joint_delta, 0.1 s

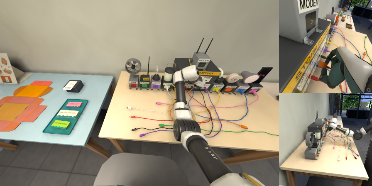R joints 46 2 69 -37 -86 91, 649 -355 110, 44 -3 -90, 0 -100 3, 6, tips 19 32 107, 19 61 108, 7 45 62, -10 43 56, -22 42 50. Torso joints 333. Base. Camera 96 3 582, 67 6 -74, 8 -100 -1

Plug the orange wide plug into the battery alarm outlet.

R498505504514520462494t500510496i502490495m500500500r500500500l500500500 B500500500
